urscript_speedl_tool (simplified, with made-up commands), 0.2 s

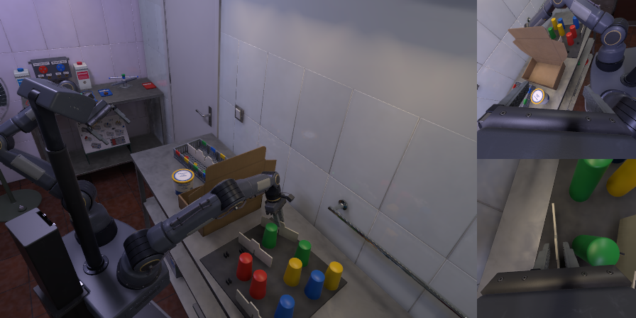R 244 996 960, 30 93 -19, -54 0 -84, 26. L -451 612 1044, 74 66 -17, -52 40 -75, 110. Base. Camera 1982, 3 57 82, 100 -6 0

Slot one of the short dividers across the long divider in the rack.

right: speedl(in_tool([-0.003, -0.001, 0.000, 0.00, 0.00, 0.00]), a=5)
right: rq_move(255)
left: speedl(in_tool([0.000, 0.000, 0.000, 0.00, 0.00, 0.00]), a=5)
left: rq_move(0)
set_base([0.000, 0.000, 0.00])
